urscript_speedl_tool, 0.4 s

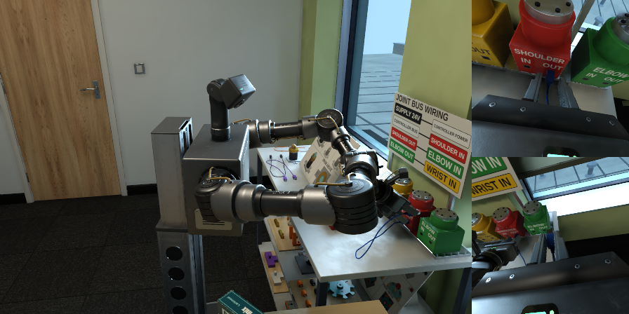R 530 586 973, 81 56 15, 19 0 -98, 16. L 603 737 1169, 78 62 10, 12 0 -99, 33. Base. Camera 1601, -1 38 93, 100 2 0

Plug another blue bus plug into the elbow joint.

speedl(in_tool([-0.092, -0.127, 0.123, -0.14, 0.03, 0.10]), a=5) # right
rq_move(239) # right
speedl(in_tool([0.084, -0.048, -0.157, -0.22, 0.03, 0.16]), a=5) # left
rq_move(179) # left
set_base([0.000, 0.000, 0.000])
